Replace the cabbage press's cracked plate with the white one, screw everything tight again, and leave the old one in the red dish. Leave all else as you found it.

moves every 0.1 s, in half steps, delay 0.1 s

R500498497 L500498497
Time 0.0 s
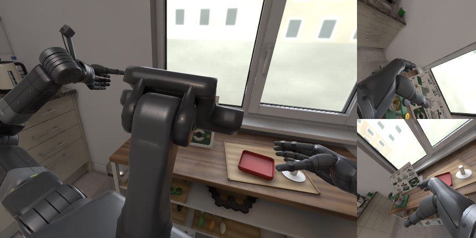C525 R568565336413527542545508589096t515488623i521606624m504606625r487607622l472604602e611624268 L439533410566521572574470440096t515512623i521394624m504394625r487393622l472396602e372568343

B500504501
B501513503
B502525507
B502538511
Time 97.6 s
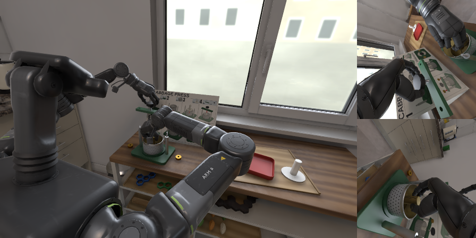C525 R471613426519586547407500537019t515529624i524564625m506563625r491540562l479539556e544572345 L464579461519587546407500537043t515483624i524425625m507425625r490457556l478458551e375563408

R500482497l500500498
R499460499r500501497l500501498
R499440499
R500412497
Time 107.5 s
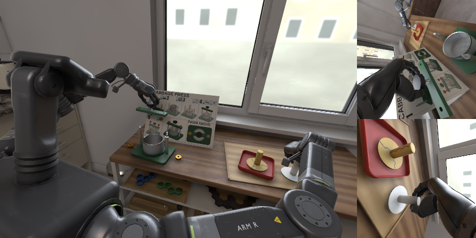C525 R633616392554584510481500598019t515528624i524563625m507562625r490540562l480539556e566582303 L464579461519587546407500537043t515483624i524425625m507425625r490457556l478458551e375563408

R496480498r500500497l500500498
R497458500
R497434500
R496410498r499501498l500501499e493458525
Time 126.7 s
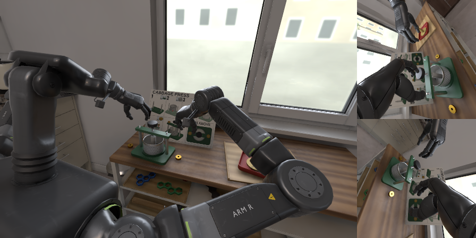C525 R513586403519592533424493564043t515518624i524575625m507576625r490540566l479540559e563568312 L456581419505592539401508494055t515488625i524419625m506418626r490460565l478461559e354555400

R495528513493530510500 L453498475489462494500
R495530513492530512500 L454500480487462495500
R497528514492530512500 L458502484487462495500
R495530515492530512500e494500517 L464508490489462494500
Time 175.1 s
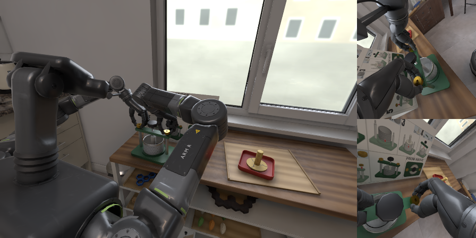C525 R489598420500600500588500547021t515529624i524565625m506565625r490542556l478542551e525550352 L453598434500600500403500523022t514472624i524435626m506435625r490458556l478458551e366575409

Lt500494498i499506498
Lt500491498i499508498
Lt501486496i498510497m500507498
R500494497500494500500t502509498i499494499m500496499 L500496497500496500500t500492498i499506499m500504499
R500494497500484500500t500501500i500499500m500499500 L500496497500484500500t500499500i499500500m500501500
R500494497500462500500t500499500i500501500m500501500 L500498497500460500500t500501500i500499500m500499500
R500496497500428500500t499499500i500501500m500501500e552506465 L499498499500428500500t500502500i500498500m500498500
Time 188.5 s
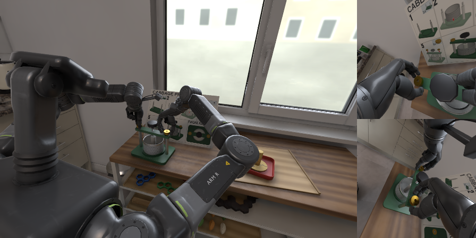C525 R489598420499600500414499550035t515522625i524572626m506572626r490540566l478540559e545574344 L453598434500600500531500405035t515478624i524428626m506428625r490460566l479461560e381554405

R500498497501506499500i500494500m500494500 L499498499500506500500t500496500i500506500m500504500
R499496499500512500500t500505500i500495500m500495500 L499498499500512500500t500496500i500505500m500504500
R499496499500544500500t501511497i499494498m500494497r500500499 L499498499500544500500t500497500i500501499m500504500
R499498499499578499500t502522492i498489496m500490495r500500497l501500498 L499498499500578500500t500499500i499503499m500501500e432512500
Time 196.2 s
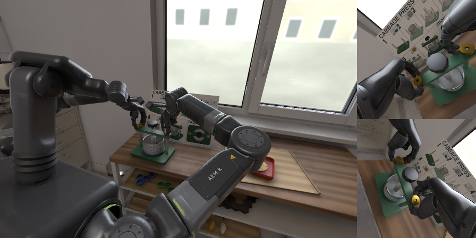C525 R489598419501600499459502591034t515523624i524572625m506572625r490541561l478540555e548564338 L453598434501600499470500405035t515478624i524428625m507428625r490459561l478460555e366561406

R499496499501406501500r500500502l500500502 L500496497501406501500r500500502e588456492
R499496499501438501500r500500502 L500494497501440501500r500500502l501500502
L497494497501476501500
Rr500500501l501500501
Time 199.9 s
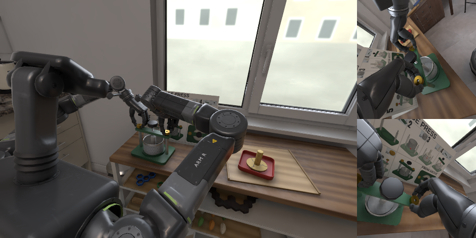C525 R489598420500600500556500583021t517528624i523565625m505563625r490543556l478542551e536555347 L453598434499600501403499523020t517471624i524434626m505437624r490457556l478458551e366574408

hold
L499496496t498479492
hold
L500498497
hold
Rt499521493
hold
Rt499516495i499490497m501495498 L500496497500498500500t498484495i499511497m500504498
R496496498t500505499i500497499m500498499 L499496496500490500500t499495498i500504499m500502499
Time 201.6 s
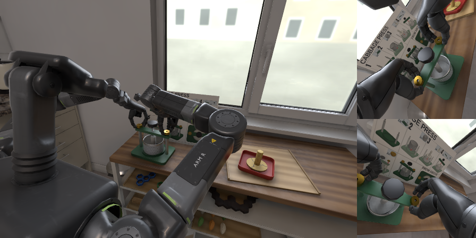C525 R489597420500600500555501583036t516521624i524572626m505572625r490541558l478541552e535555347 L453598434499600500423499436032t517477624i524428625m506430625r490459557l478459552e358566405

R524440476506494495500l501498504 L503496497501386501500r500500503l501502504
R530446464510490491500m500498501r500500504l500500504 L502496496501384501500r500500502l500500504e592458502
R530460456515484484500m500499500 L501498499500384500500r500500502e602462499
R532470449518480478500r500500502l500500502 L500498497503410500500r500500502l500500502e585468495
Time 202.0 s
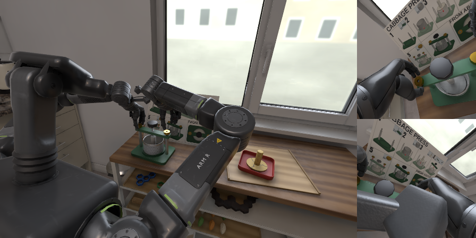C525 R493586416503600504552495585050t515514624i524579626m506580625r490540564l479539557e539551342 L453598434500600500490500400035t516478624i524428625m506428625r490460562l479461557e371557405

R535476443519478477500 L500498497501450501500r500500502l501500501
R535474443518478478500 Lr500500502
R533478445516478479500 Lr500500502
R530480450516480482500
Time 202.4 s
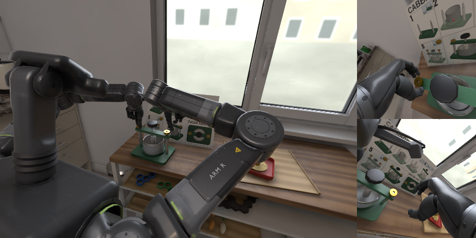C525 R500581406516597518537477590050t515514624i524579626m506580625r490540566l479539559e548550330 L453598434500600501532501405035t516478624i524428625m506428625r490460565l479461559e382553405

R529482457515484484500
R523484466512488486500e525506450
R517486471509490489500
R509490481505494493500
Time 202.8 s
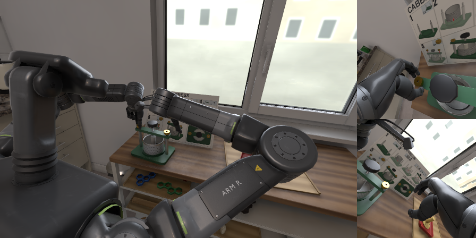C525 R507577398525592531523463590050t515514624i524579626m506580625r490540566l479539559e556552317 L453598434499600501531501405035t516478624i524428625m506428625r490460566l479461559e382553405

hold
R500498497501500499500
hold
hold
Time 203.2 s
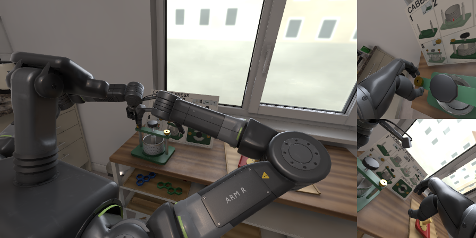C525 R509576395527590534519461590050t515514624i524579626m506580625r490540566l479539559e557552314 L453598434499600501531501405035t516478624i524428625m506428625r490460566l479461559e382553405

L499498499500502500500t499498500i500503500m500502500
L499498499500504500500t499496500i500505500m500505500
L497498497500506500500i500505500
L497500497500514500500t500497500i500505500m500505500
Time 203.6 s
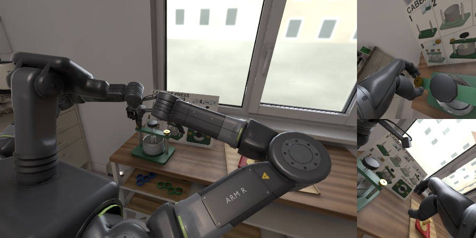C525 R509576395527590534519460590050t515514624i524579626m506580625r490540566l479539559e557553314 L453598434499600501530501405031t515477624i524431625m506430625r490460566l479461559e382553405

L499500499500550500500t500497500i500504500m500505500e457504501
L499498499500590500500i500501500
L496496498500614500500t500501501i500501500m501500500
R496498498 L496498498499618499500t501479494i498512496m500509496r500500499l500500499e409544499
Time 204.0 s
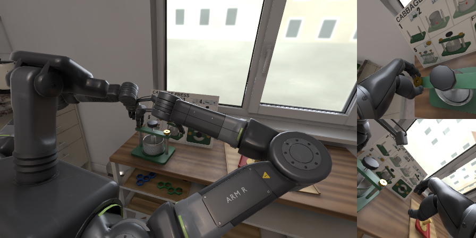C525 R509576395527590534519460590050t515514624i524579626m506580625r490540566l479539559e557552314 L453598434499600501498500400024t515474624i524435626m506435626r490460566l479461559e373554405

L499498499499614499500t504461483i497523492m499519491r500500497l500500497
L500498497500610500500t505457478i496526490m499522489
L500496497500606500500t501463482i497522491m500518491r500500497l501500497
L500496497499604499500t497467485i498520492m499515493r500500497l501499498e495538507
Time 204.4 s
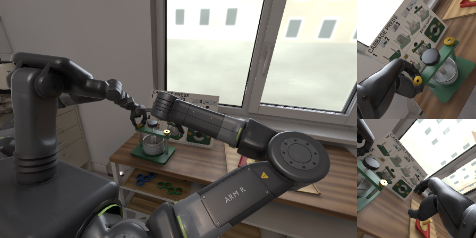C525 R508576396527590534519460590050t515514624i524579626m506580625r490540566l479539559e557553314 L453598434498600501426499432019t520470624i523435626m506437624r490460563l479461557e358564405

L500496494499606499500t493473489i500517494m498512495r500500497l501499498e522550515
L500496494500610500500t489478491i499514495m499508496r500500497l500500498
L499498499500462500500m501508497r500500497l500500498e493484495
Lt487479492l500500498
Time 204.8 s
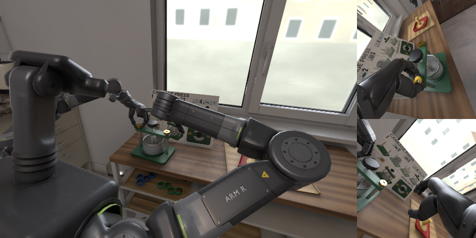C525 R509576395527590534519460590050t515514624i524579626m506580625r490540566l479539559e557552314 L453598434499600501400499500017t525469623i525436625m504437624r490460560l479460554e361573407

L497496500t487477491i497512496r500499498l500499498
Lt490478492i497510497m501511496
hold
Lt497488497i499504499m500506498
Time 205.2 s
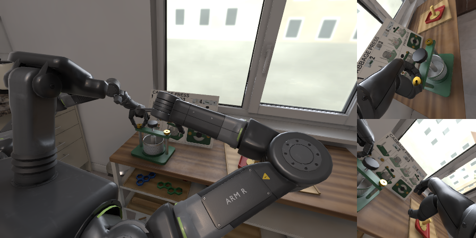C525 R509576395527590534519460590050t515514624i524579626m506580625r490540566l479539559e557552314 L453598433499600500407499464019t517471624i525438625m506435625r490460557l479459552e358568405

L495494507t500499500i501500500m500500501r500501501l500500501
Lt500500499i500499500m500499501
L496494504t499501499i500498499m500498500
L497494503t498501499i499499499m500497499
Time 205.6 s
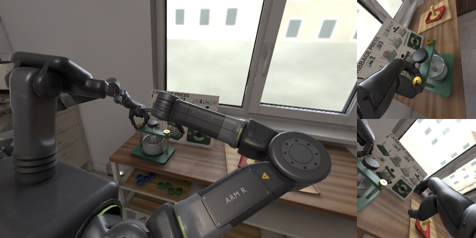C525 R509576395527590534519460590050t515514624i524579626m506580625r490540566l479539559e557552314 L453598434499600500407499465023t518473624i526436625m506434626r491460558l478459552e358568405

Lt499501500i499499500
L496484501t499507500i499492500m500492500r500500502l500500502
L491464502t498514500i500485500m500489500
L482446498503500500500t498510500i499486500r500499504l501503503
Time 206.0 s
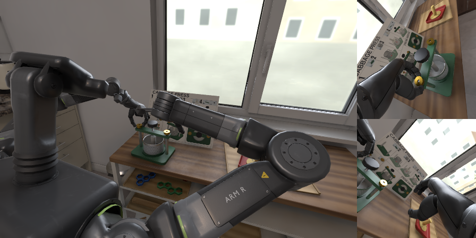C525 R508576396527590534519460590050t515514624i524579626m506580625r490540566l479539559e557552314 L453597434499600500407499464030t517476624i525432625m506429625r491460559l478459553e358567405

L469440490507496499500t499505501i499494501r500500503l501502503
L456448481513492496500l501501503
L443462471521486494500r500500502l500500502
L435472462526484493500m501500500r500500502l500500502e422492463
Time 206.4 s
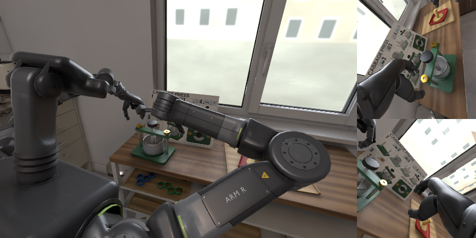C525 R509576395527590534519460590050t515514624i524579626m506580625r490540566l479539559e557552314 L447586433500600505408502462051t515486624i524420626m506420625r491460563l479461557e353564403

L430476456529482493500e416496455
L427478456529482493500r499500502l500500501
L431480457527484494500
L438482462524486494500
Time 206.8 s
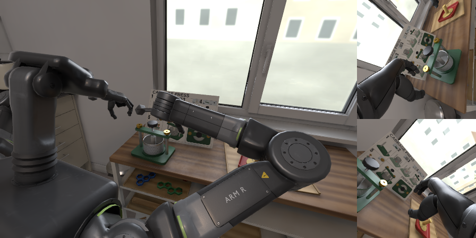C525 R508576395527590534519460590050t515514624i524579626m506580625r490540566l479539559e557552314 L434581426503597525413515453050t515486625i524420626m507420625r490460565l479461559e337563394

L448484467520488495500
L459486473516490496500l500500501
L466488477511490498500
L477492483507494499500
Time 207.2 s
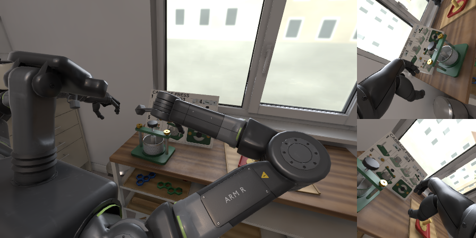C525 R508576395527590534519460590050t515514624i524579626m506580625r490540566l479539559e557552314 L422578420504592540419526448050t515486625i524420626m507420625r490460566l479461559e326566386

L489494491506498500500
hold
L501498499500500500500
hold
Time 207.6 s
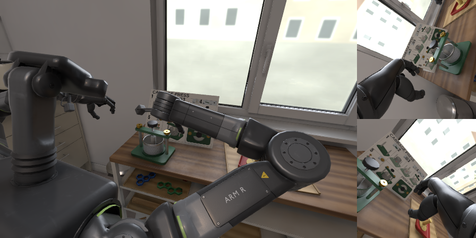C525 R508576395527590534519460590050t515514624i524579626m506580625r490540566l479539559e557552314 L419577418504590544420529447050t515486625i524420626m507420625r490460566l478461560e324567384

hold
hold
hold
hold
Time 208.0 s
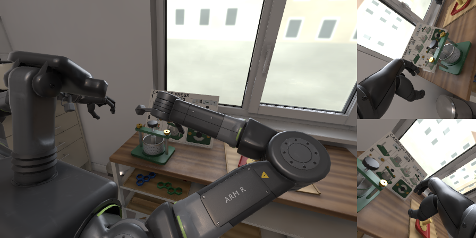C525 R508576395527590534519460590050t515514624i524579626m506580625r490540566l479539559e557552314 L419577418504590544420529447050t515486625i524420626m507420625r490460566l478461560e324567384

hold
hold
hold
hold
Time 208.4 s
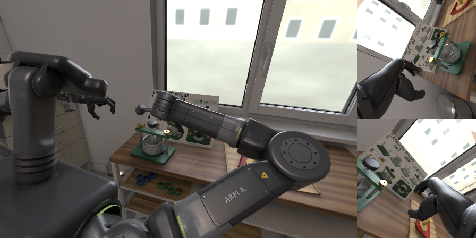C525 R508576395527590534519460590050t515514624i524579626m506580625r490540566l479539559e557552314 L419577418504590544420529447050t515486625i524420626m507420625r490460566l478461560e324567384

done
